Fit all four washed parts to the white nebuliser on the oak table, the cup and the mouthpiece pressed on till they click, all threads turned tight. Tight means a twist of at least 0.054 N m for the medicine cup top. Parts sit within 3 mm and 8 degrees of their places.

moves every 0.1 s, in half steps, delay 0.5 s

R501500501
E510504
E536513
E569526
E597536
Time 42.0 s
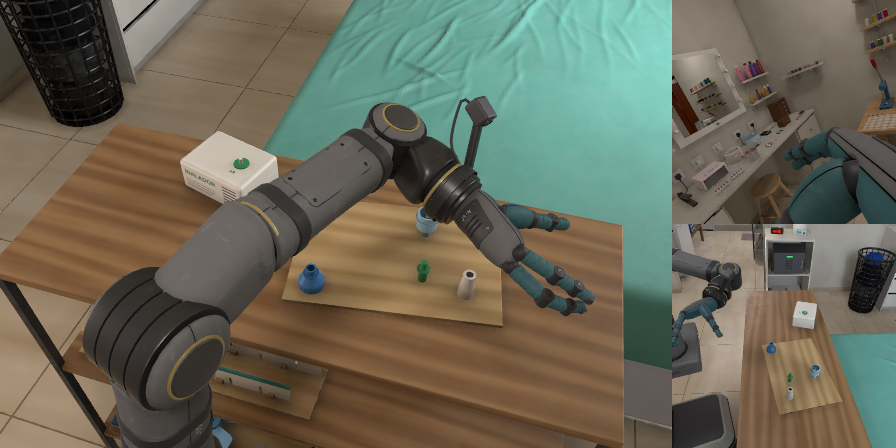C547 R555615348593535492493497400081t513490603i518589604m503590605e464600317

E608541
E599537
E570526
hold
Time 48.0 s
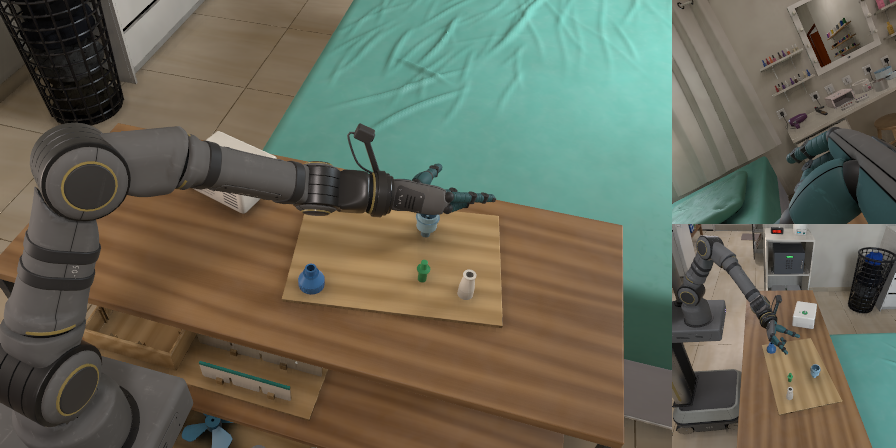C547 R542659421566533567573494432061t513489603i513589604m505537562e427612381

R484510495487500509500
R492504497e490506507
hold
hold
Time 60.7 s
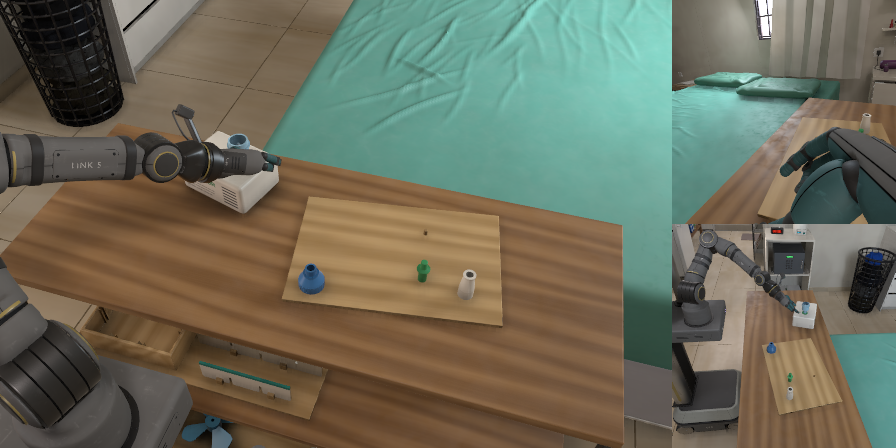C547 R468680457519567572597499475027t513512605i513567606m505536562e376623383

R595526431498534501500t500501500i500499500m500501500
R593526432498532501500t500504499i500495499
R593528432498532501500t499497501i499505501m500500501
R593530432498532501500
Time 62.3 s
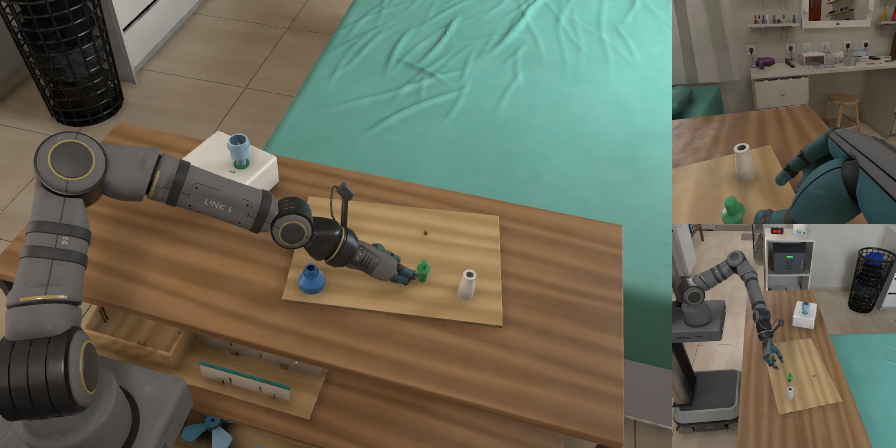C547 R526697414555569547565500424016t513519604i513559605m505537563e409637405

R498500501
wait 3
R514512511t500501500i500499500
R529526522t500505499i500495499m500500499
R540538531t500502500i500498500m500500499
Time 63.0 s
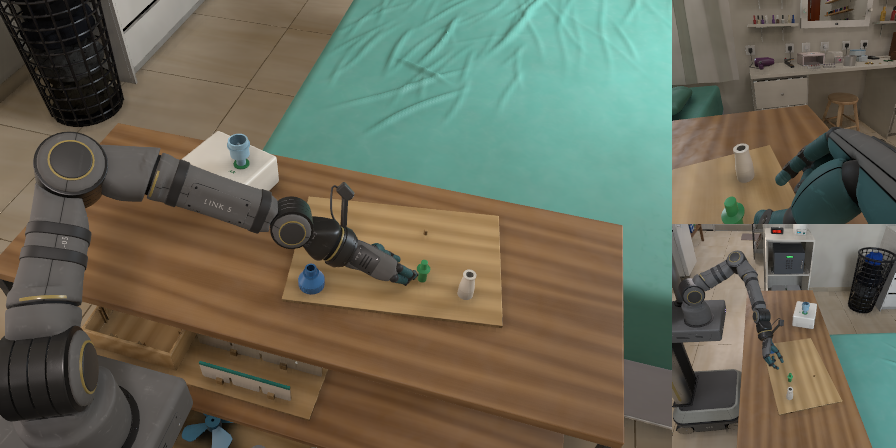C547 R526697414555569547565500424016t513519604i513559605m505537563e409637406

R544540534t500504499i500496499
R538534532t500501500i500499500m500500501
R529526526t500503500i500496500m500500501
R516514514t500503501
Ri500496500
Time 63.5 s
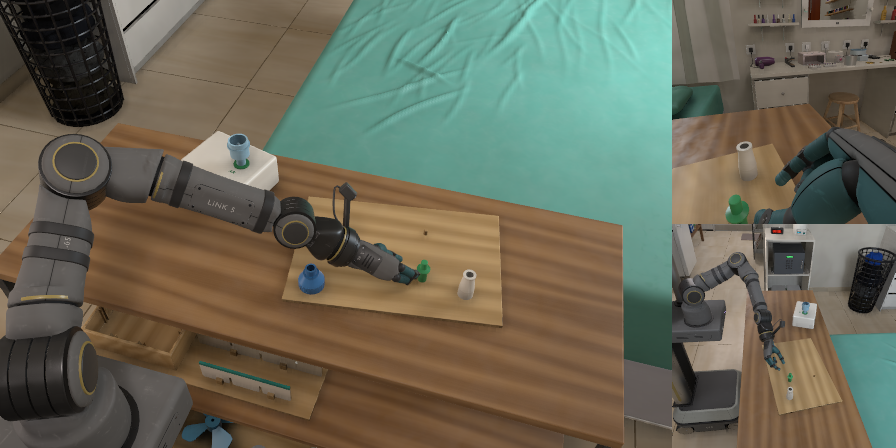C547 R529700416555569547564500424013t513521604i513557605m505536562e413642408

Rt500504500i500496500
Rt500505500i500496500
Rt500505500i501496500
Rt500505500i501495500
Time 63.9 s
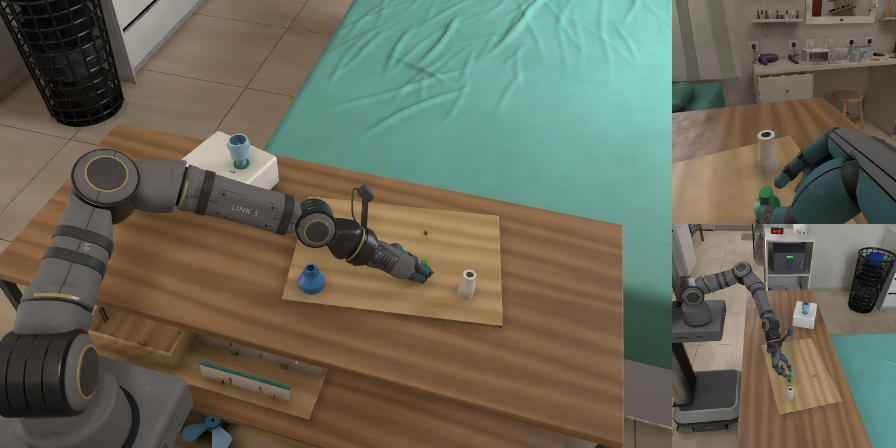C547 R535706421555569547564500424009t513524604i513555605m505536562e418650410

Rt500503499i500497499
R500496500t501506497i501493497m500500498
R500480500m500500497
R500460500t500509498i501492498
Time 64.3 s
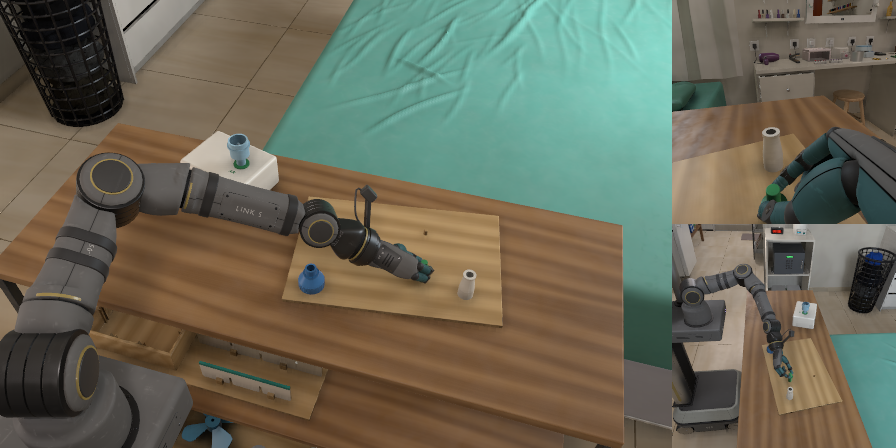C547 R535706422555569547565500424003t513528605i513550605m505536563e418650410

R497430504500498500500m500500497
R488410508500496500500m500500497
R467408523500490500500t501508498
R443420539500484500500
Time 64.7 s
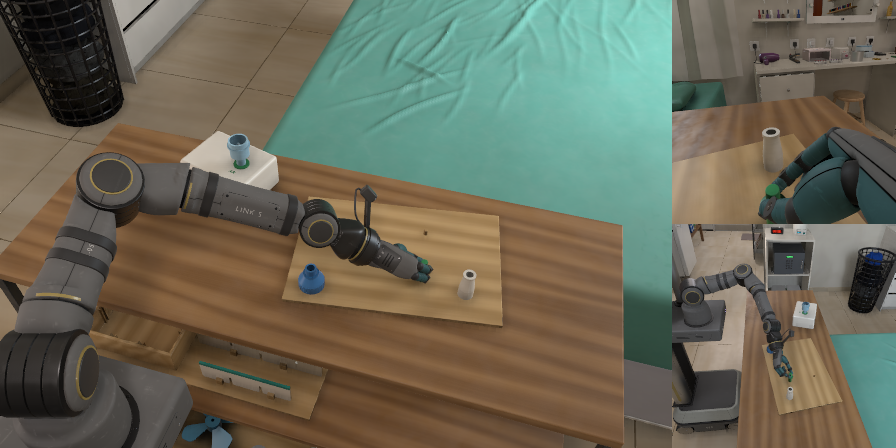C547 R535706422555569547565500424002t513529604i513549605m505537562e417649410

R422444554500476500500m500500497
R410462562500474500500
R405474565500472500500
R403476566500470500500
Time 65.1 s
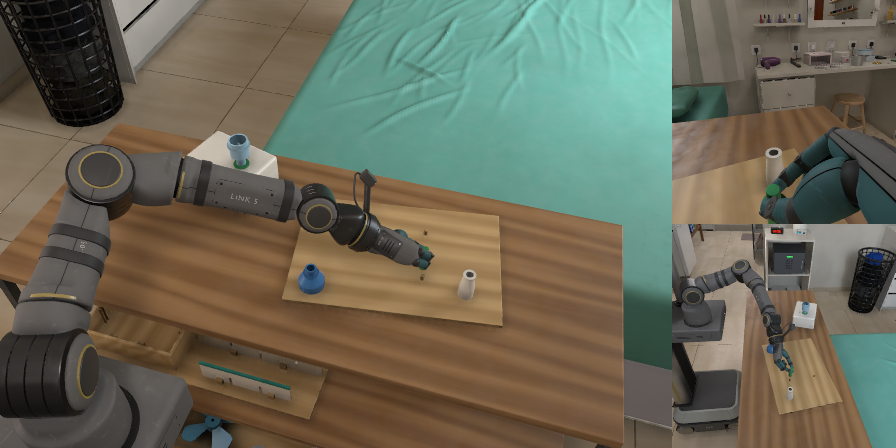C547 R534693423555569548566500425001t512529605i513549606m505537558e414641407

R403478566500470500500
R406478567500470500500
R404478568498472501500
R406476567499470503500
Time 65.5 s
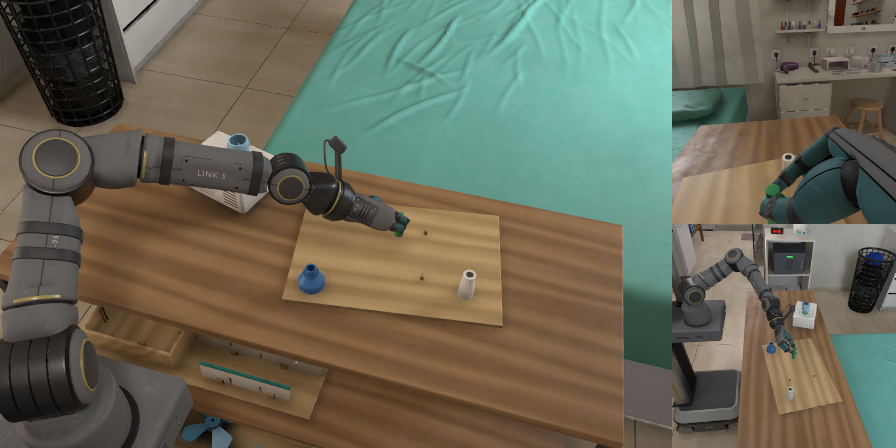C547 R520683433548569555576500435001t513529605i513549606m506537555e401632403

R404476568501470502500
R406478567501470502500
R404478568500470500500
R404478568500470500500
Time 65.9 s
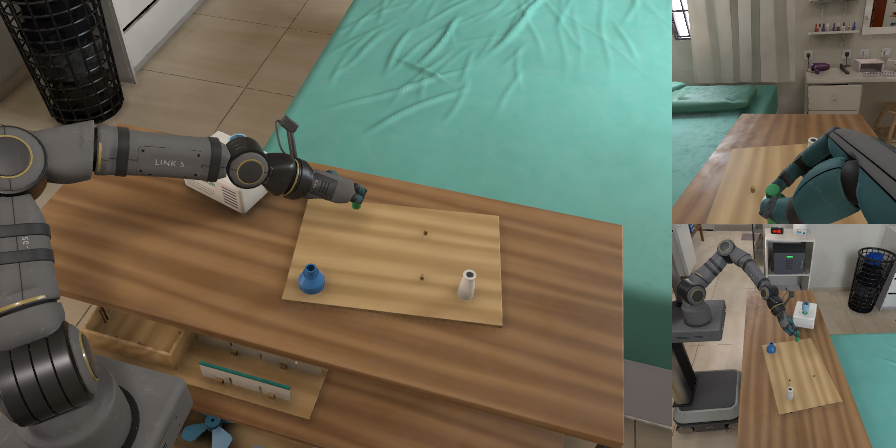C547 R502679445537569563587499450001t513529605i513549606m506537555e391627396

R405478569500472500500
R407480568500472500500
R406486567500476500500
R408494566501480502500
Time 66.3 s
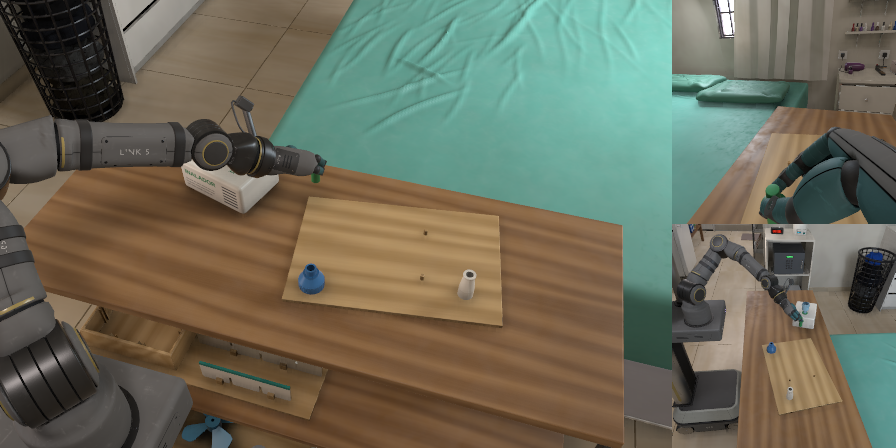C547 R484675457524569568594500467001t513529605i513549606m506537555e383624390

R417500559501488502500
R435502545
R461502526500498500500
hold
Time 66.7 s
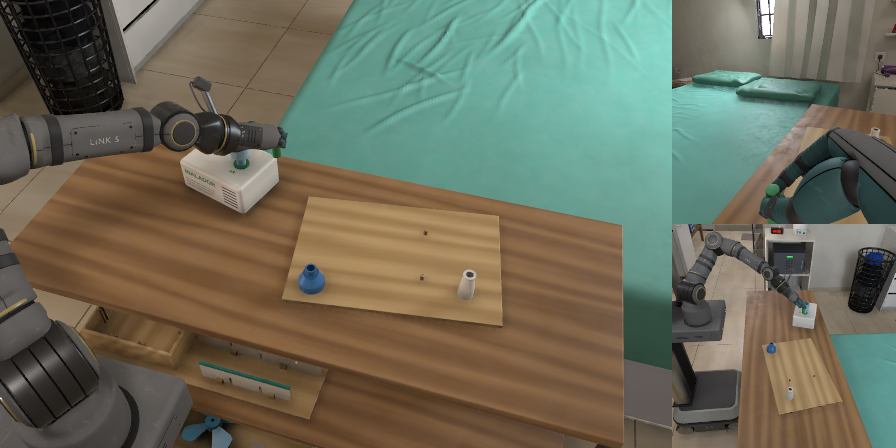C547 R466671470512569571599499484001t513529605i513549606m506537555e378623386

R499500503
hold
hold
hold
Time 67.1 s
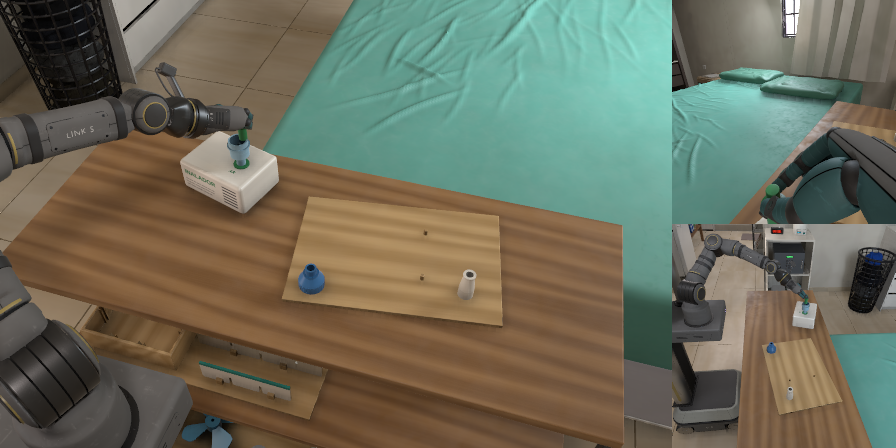C547 R451671480507569572600500490001t513529605i513549606m506537555e373629386

hold
hold
R504498500
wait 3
R502510499503500501500
R502520499
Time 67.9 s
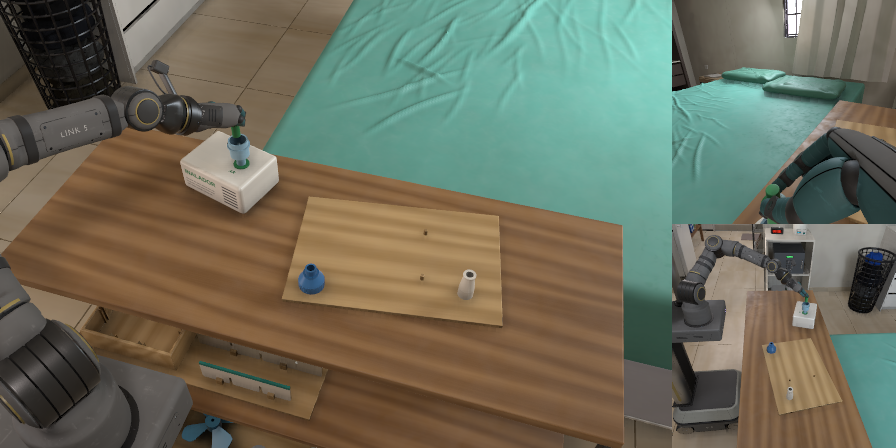C547 R450671480507569572600500491001t513529605i513549606m506537555e373629387

R502524499
R502518499
R504514498
R502512499
R503514501t502508497m500501499
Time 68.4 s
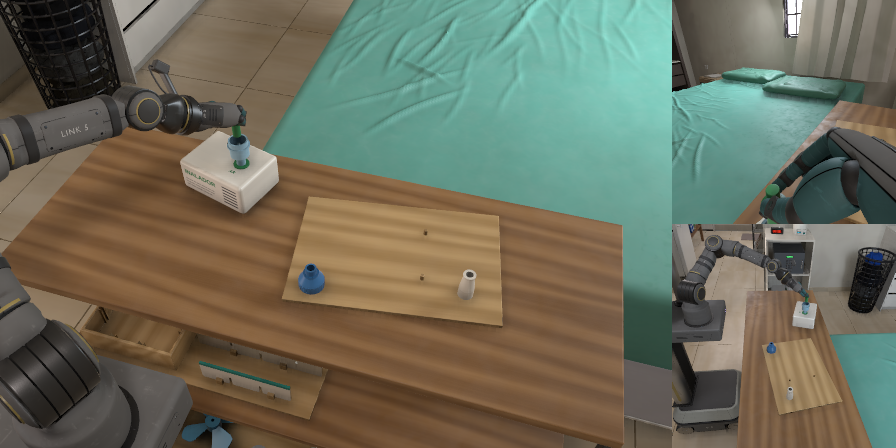C547 R451672480507568573600500491001t513529605i513549606m506537555e373629387

R503516501
R503518501
R502518499
R500518500
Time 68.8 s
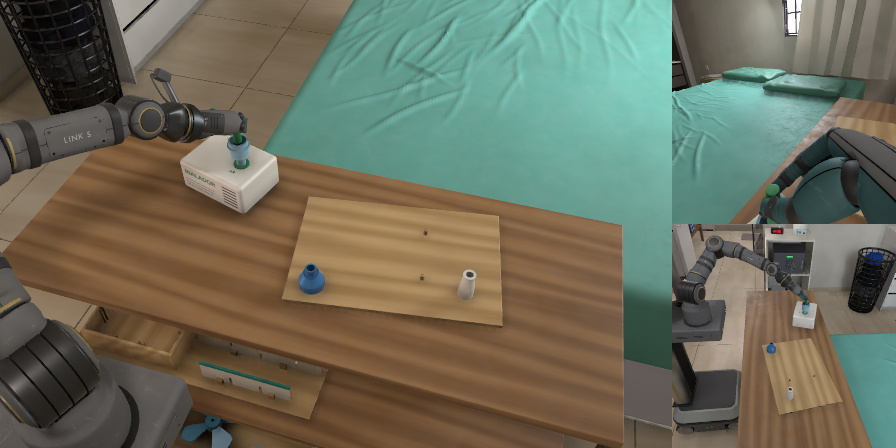C547 R451676480507568573600500491001t513529605i513549606m506537555e373630387

R502518499
R502516499
R502512499
hold
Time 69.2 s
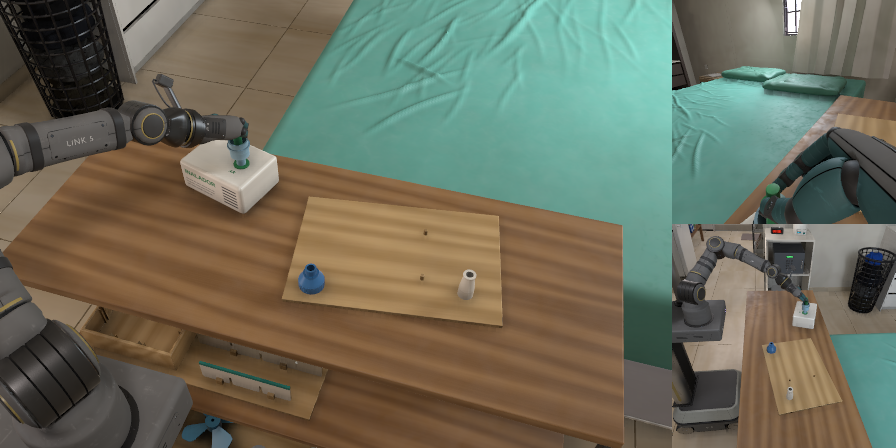C547 R451679480507568573600500491001t513529604i513549606m506538554e373630388

hold
hold
R502500499500502500500t501506499i501494498
Rt500502500i500498500
